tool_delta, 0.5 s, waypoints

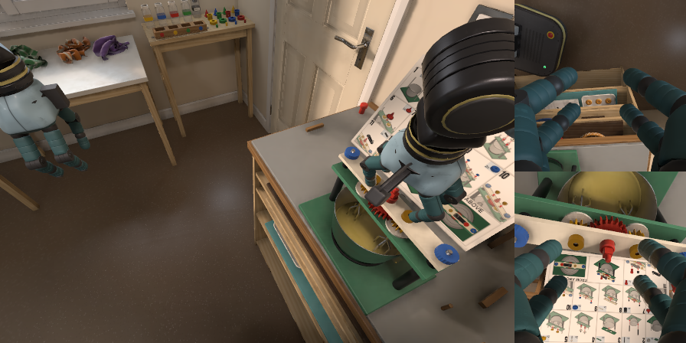R 226 311 222, 25 95 21, -59 -2 80, 63, tips 19 -40 131, 19 40 131, -19 40 131, -19 -40 131. L -323 304 289, 0 100 0, -34 0 94, 38, tips 19 27 131, 19 -27 131, -19 -27 131, -19 27 131. Base. Head 0 50. Camera 1428, 0 77 64, 100 0 0

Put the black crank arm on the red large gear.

R429433523514507544501t500500500i500501500m500500500r500499500 L500500500500500500499i500500500m500500500r500500500 B500500500
